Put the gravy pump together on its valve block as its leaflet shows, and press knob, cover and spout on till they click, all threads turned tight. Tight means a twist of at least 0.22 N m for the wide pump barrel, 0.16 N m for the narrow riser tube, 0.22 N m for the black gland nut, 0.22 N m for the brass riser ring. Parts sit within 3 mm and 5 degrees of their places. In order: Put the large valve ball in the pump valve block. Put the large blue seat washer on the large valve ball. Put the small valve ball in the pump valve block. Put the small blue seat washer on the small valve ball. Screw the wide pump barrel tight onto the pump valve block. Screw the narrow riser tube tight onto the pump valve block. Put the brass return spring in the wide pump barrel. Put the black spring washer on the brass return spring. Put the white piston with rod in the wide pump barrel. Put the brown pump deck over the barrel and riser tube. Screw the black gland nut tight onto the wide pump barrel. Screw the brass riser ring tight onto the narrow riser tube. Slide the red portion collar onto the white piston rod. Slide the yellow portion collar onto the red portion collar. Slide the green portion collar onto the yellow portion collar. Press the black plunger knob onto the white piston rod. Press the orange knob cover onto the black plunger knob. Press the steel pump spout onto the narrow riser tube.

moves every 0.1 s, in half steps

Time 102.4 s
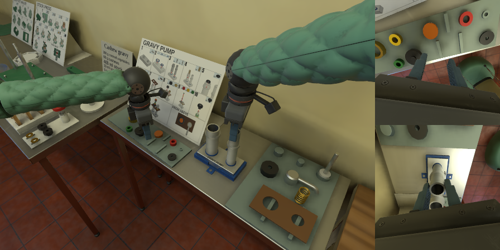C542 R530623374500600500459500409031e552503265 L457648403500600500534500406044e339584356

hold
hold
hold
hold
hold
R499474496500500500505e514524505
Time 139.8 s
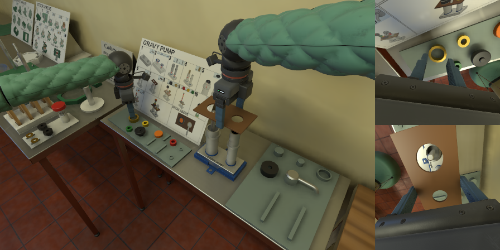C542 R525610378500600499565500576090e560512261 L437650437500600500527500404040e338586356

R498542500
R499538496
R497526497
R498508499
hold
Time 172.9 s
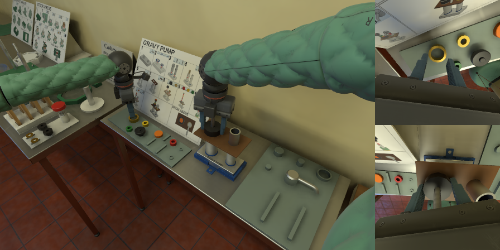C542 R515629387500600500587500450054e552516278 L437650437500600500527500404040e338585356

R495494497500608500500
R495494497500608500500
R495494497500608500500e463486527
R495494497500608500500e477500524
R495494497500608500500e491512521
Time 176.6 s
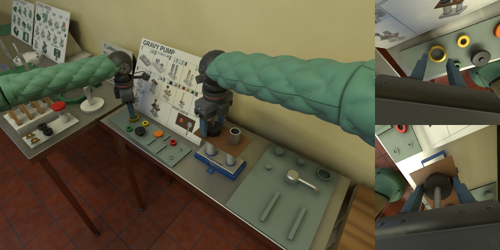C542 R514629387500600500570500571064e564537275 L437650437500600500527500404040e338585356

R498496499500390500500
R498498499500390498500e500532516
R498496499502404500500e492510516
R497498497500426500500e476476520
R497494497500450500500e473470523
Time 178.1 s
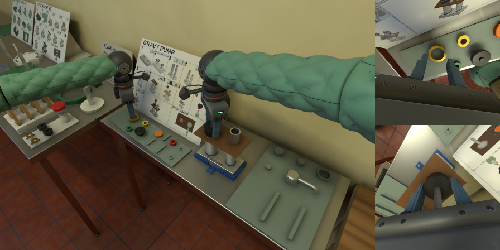C542 R514629387500600500476500597054e563534275 L437650437500600500527500404040e338585356

R498498499500522500490
R498498499500544500490
R498498499500574500500
R498496499500598500500
R498496499500608500500
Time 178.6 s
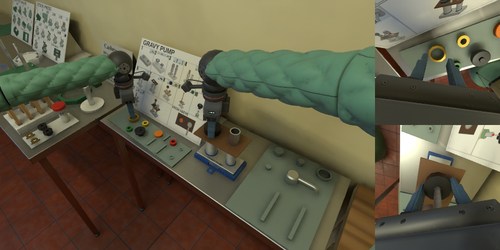C542 R514629387500600500530500596054e561530276 L437650437500600500527500404040e338585356

R498496499500608500500
R498496499500610500500
R498496499500610500500
R497496497500606500500
R497496497500608500500
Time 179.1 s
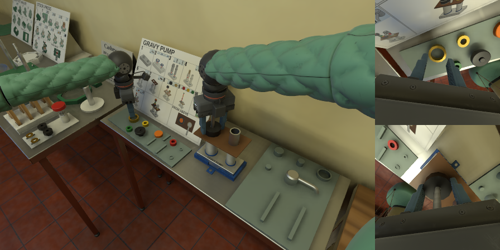C542 R515629387500600500598500522054e556522277 L437650437500600500527500404040e338585356

R497496497500606500500
R497496497500608500500
R497496497500610500500
R495496497500608500500
R495496497500610500500
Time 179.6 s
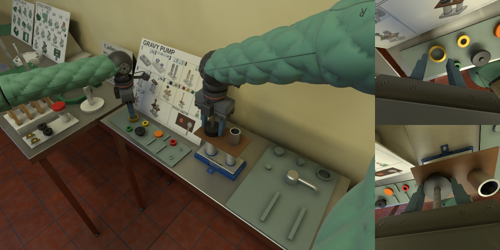C542 R515629387500600500569500427054e549512279 L437650437500600500527500404040e338585356

R495496497500604500500
R495496497500584500500e485508522
R495496497500560500500e512534516
R497496497500532500500
Re500524518
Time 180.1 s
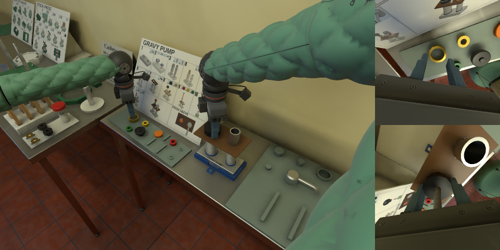C542 R515629387500600500510500400054e547510279 L437650437500600500527500404040e338585356

hold
hold
R496496499500504500511
hold
hold
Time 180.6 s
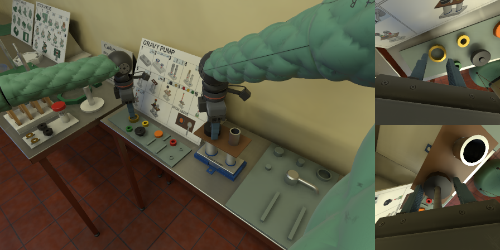C542 R514629387500600500509500400065e547511279 L437650437500600500527500404040e338585356

hold
hold
hold
hold
R497476497e511524510 L498496499500500500514
R497454497e526532498 L498500499
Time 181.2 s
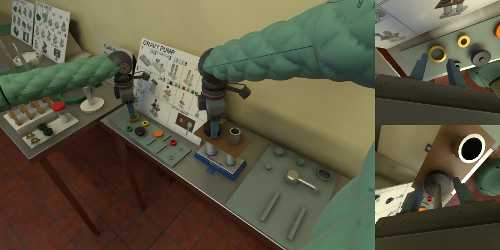C542 R514626387500600500508500400065e548511278 L437650437500600500527500404052e338585356

R505426495e536534485 L500514498
R514408490500498500500e526518481 L500530498
R531408482500490500500e521502474 L500534498
R543420475500476498500 L498530499
R554452468500446498500 L497518497
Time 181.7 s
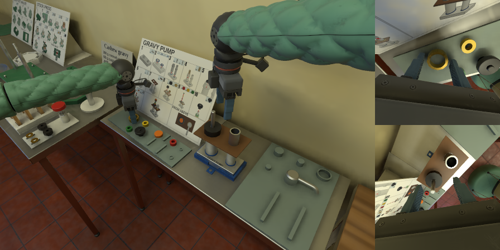C542 R523604383500600500523500403065e558512266 L437658437500600500527500404054e339589356

R561484465500418500500
R573514460498408500500e543546473
R580530458500408500500e541550474
R584538455500410500500e544558469 L498498499
R585542453500412498500e544564469
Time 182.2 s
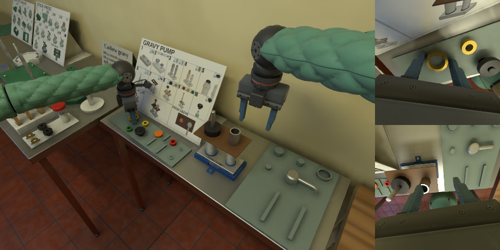C542 R544611371500600500588501453065e572523252 L437659437500600500527500404054e339590355

R587544452500412498500
R589544452500412498500
R589542452500416498500
R589546452500418500500
R584550455500420500500
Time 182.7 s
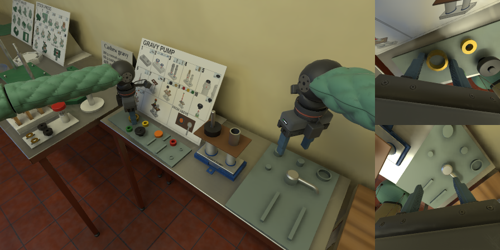C542 R569625359499600500595500532065e583539236 L437659437500600500527500404054e339590355

R580556456500418498500
R569562463500424498500e509526494
R553566471500436500500e503518505
R533558482500460498500
R514544488500486498500
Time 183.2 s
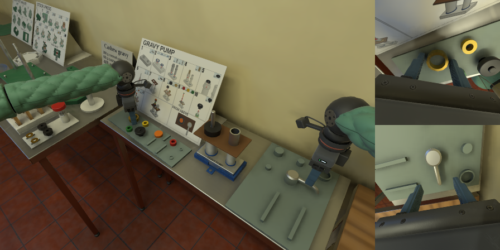C542 R584641351500600500564500577065e587547229 L437659437500600500527500404054e339590355

R503520495 L498496499
R499504496
hold
hold
L498496499500500498482
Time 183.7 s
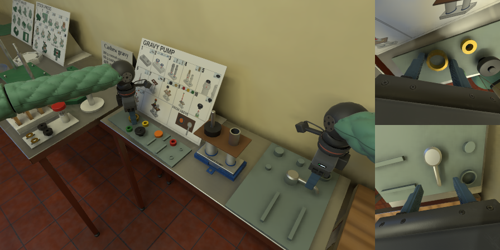C542 R585645350500600500563500577065e588548229 L437659437500600500527500404054e339590355

hold
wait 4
L498496499500500500492
hold
hold
L499478496
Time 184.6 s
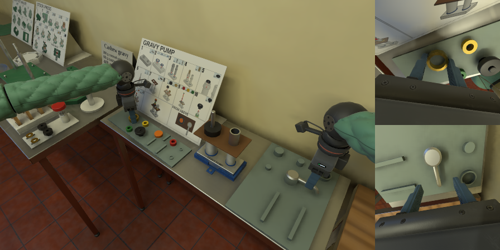C542 R585645351500600500564500577065e588548229 L437659437500600500527500404042e339590355

L499454496
L502426493e523472503
L510406489e527460502
L522392482e535456502
Re495506522 L534396471500496500500e541458500
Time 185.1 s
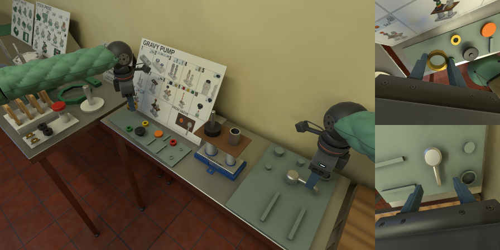C542 R585645351500600500564500577065e588547229 L440638435500600500527500404042e339580356

L551408463500466500500e556462501
R500496498 L565426453500436500500e561474498
L578440446500428500500e573478497
L582454441500428500500e577486494
L587464436500430500500e583494492
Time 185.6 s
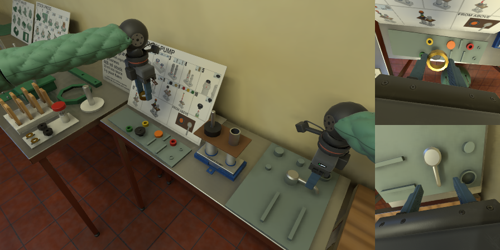C542 R585645351500600500564500577065e588549229 L459620422500600500572500430042e349570355

L589466435500432498500e584488490
L587470436500434498500
L590466437500434498500
L590466437500436498500
L587468436500436500500e595488477
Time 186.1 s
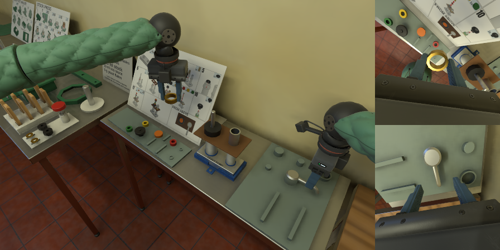C542 R585645351500600500563500577065e588549229 L484611405500600500599500487042e368566352

L587470436500434500500e596484473
L589468435500434500500
L588468438500436498500
L589468435500436498500
L589474435500434500500e610490453
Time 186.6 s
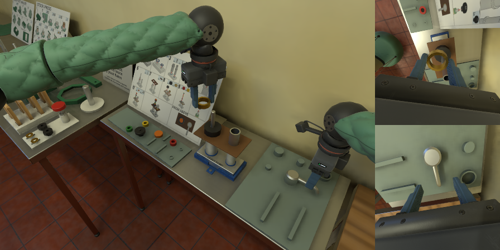C542 R585645351500600500564500577065e588549229 L509604388500600500588500547042e389561345

L587486436500436500500
L579512442502440500500
L564538451502446500500
L535544473500470498500
L512536489500490498500
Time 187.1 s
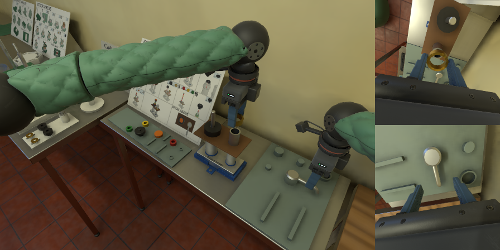C542 R585645351500600500563500577065e587548230 L529609374500600500555500583042e407563337

L499520496
L497504497
hold
hold
L497504497
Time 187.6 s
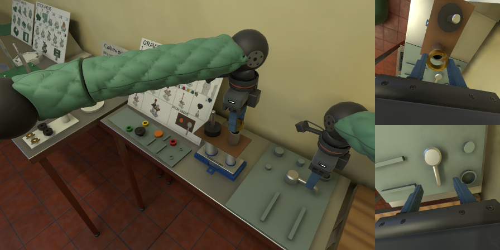C542 R585645351500600500564500577065e588548229 L529612374500600500554500584042e407565337

L498514499e525512486
L498518499
L498514499
L497516497
L497514497
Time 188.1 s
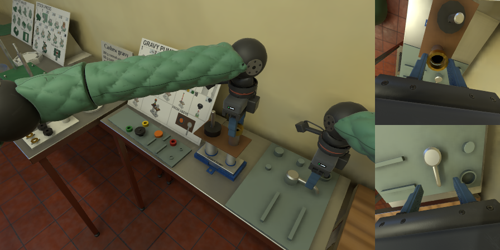C542 R585645351500600500564500577065e588548229 L530618374500600500555500584042e407567337

hold
L496500499
hold
hold
L497508497500500500490
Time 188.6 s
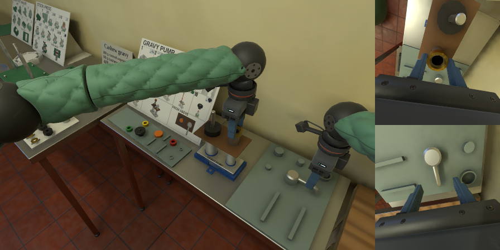C542 R585645351500600500564500577065e588548229 L529619374500600500555500584042e407568337

L497522497
L498530499
L498532499
L497526497
L497518497
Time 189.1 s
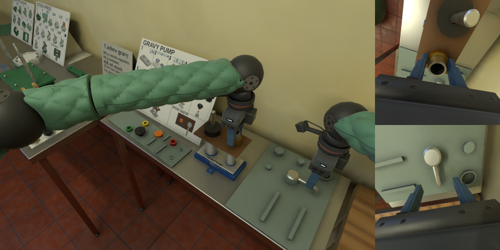C542 R585645351500600500564500577065e587548229 L530627374500600500555500584042e407573338

hold
hold
hold
L498502499500514500500
Re496502517 L498502499500532500500e523506486
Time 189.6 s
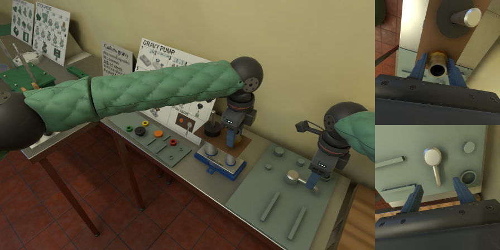C542 R585645351500600500564500577065e587548230 L530628374500600500556500583042e407573337

L498502499500564500500
L498502499500594500500
L498502499502606500500e519514487
L498502499502610500500
L498502499500608500500e525512486
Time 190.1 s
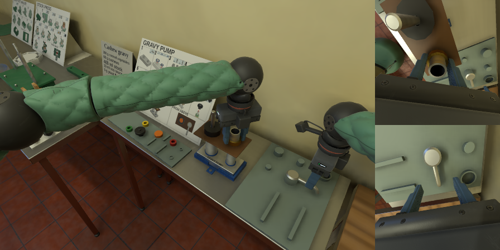C542 R585645351500600500564500577065e587548230 L529628374500600500599500513042e407573337

L498502499500612500500
Re495500520 L498502499500610500500e523510486
L498502499500610500500
L500502498500610500500e523514484
L500502498500610500500
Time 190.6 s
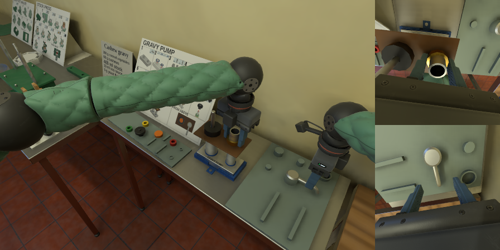C542 R585645351500600500564500577065e587548230 L529628374500600500560500420042e407573338

Re495502520 L500502498500610500500e523510486
L500502498500612500500
L500502498500608500500e521510485
Re498506517 L500500498500608500500
L499500496500612500500
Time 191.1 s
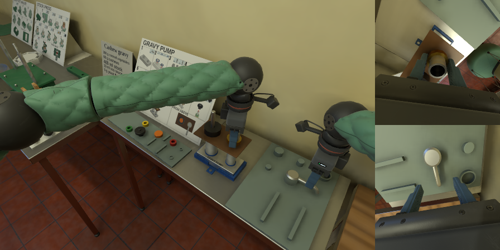C542 R585644351500600500563500577065e587547230 L529628374500600500472500404042e407573337

L499500496500612500500e525514486
L499500496500610500500
Re495500520 L499500496500610500500e523510486
L499500496500612500500
L499500496500610500500e521510485
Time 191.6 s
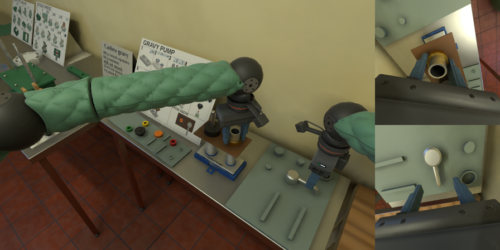C542 R585645351500600500564500577065e587548230 L529628374500600500401500486042e407574337

L499500496500612500500
L497500497500612500500e523512486
L497500497500608500500
L497500497500602500500e525510486
L497500497500574500500
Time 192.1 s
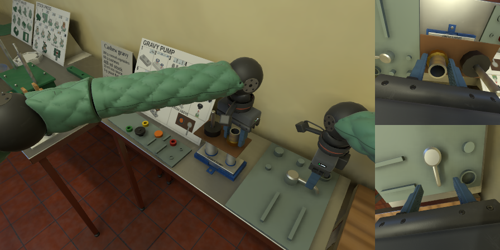C542 R585645351500600500564500577065e587548230 L530628374500600500430500572042e407574338

L497500497500546500500
L497500497500522500500
hold
hold
L497500497500500500511
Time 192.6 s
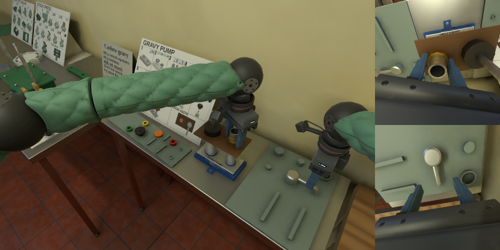C542 R585645351500600500564500577065e587548230 L530628374500600500455500589042e407574338

hold
hold
hold
L497494497500498500500
L497494497500488500500
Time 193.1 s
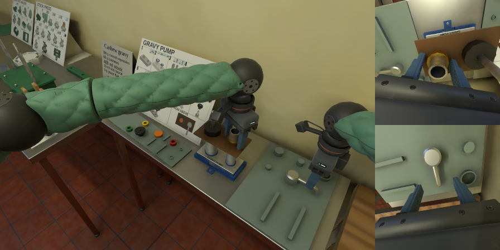C542 R585645351500600500564500577065e587548230 L530629374500600500453500588053e407574338

L498496499500470500500
L496496499500438500500e521506485
L495496497500406500500
L498496499500394500500e523508484
L500496498500394500500
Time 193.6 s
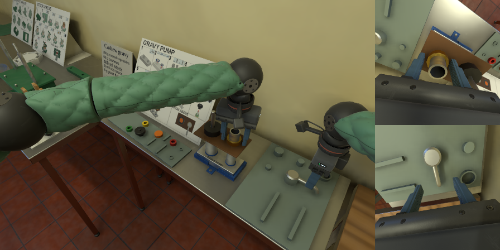C542 R585645351500600500564500577065e587548229 L530629374500600500405500532053e407574338

L497496497500394500500
L497498497500392500500e521508485
L496498499500390500500
L498496499500392500500
L497496497500394500500e527510485
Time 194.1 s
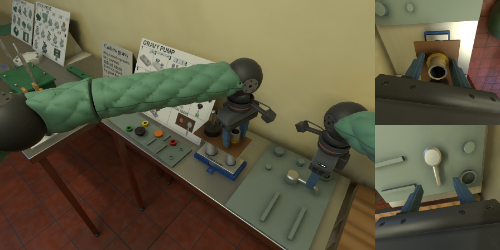C542 R585645351500600500564500577065e587548230 L530629374500600500424500435053e407574338

L497496497500390500500
L498496499500390500500e525504484
L498498499500392500500
L498494499500392500500
L497496497500390500500e527512485
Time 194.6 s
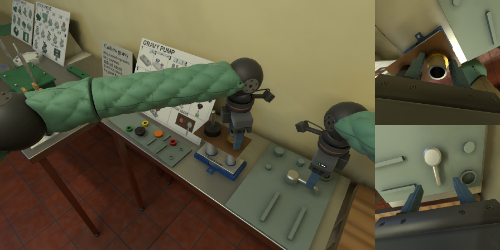C542 R585645351500600500564500577065e587548230 L530629374500600500508500400053e407574338

L495498497500390500500
Re495500520 L495496497500392500500e525506486
L497498497500394500500
L500496498500390500500e525508486
Re498508517 L498496499500390498500
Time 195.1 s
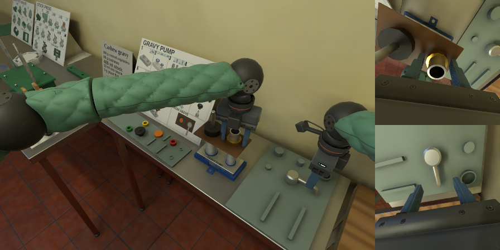C542 R585644351500600500563500577065e587546230 L530628374500600500594500467053e407573338

Re497516515 L495496497500390500500e523506486
L495500497500392500500
L500490498502390500500e523502484
L498498499500392500500e527508483
L498496499500396500500
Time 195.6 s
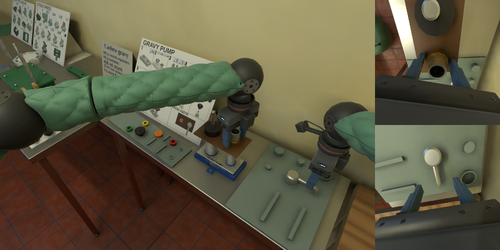C542 R585645351500600500564500577065e587548229 L530629374500600500582500557053e407573337

L497496497500426498500
L497498497500458498500
L496496499500482500500
hold
hold
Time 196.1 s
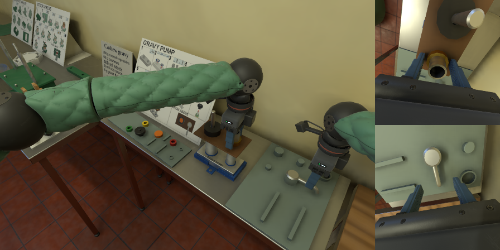C542 R585645351500600500564500577065e587548230 L529629374500600500555500584053e407573338

L497496497500500500460
L498496499500500500460
L498496499500500500460
L498496499502500500490
L498496499502502500490
L498496499500514500490
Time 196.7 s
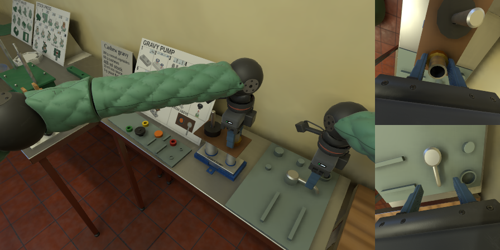C542 R585645351500600500564500577065e587548230 L530629374500600500555500584042e407573338

L498496499500530500500e525506484
L498496499500562500500
L498496499500594500500e525508484
L498496499500608498500
L498496499500610500500e523508484
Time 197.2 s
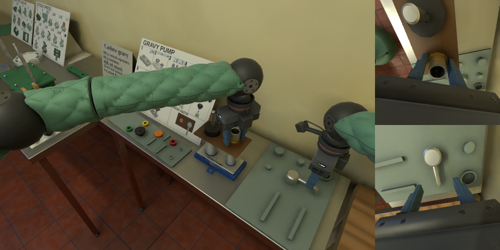C542 R585645351500600500564500577065e587549229 L529629374500600500595500531042e407573338

L498496499500610500500
L498496499500608500500
L498496499500606500500e525508484
L498496499500610500500
L498496499500610500500
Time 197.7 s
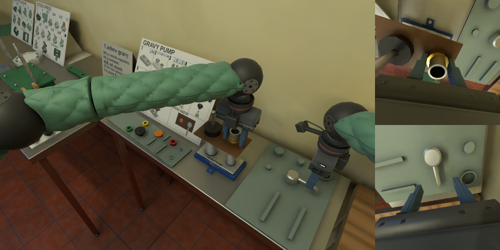C542 R585645351500600500564500577065e587549229 L529629374500600500581500442042e407573338

L500496498500608500500e527510483
L500496498500610500500
L500496498500610500500
L500496498500608500500e527510483
L499496496500610500500
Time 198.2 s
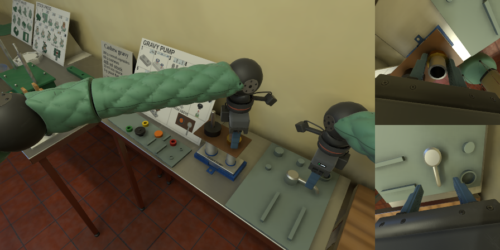C542 R585645351500600500563500577065e587549229 L529629374500600500482500402042e407574338

L499496496500612500500e521508485
L499494496500610500500
L497494497500610500500
L499494496500610500500e527510483
L499494496500608500500
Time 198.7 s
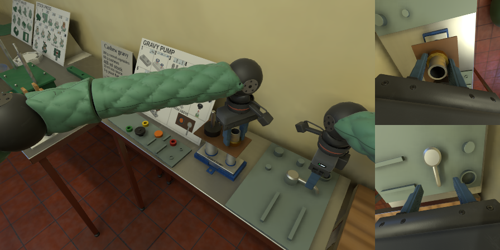C542 R585645351500600500564500577065e587547230 L529629374500600500405500467042e407574338

Re493502522 L499494496500608500500e527508483
L497494497500608500500
L497494497500608500500e527510485
Re498508519 L497494497500608500500
L497494497500604500500e525508484
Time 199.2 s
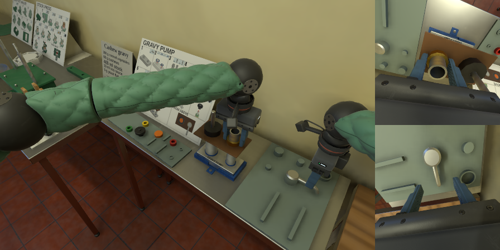C542 R585644351500600500563500577065e587547230 L530629374500600500418500557042e406574338

L497494497500576500500
L497494497500544500500
L497494497500520500500
hold
hold
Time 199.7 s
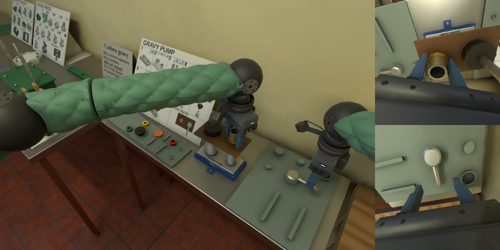C542 R585645351500600500564500577065e588548229 L530629374500600500455500589042e407574338

L497494497500500500511
hold
hold
hold
L498498499500498500500
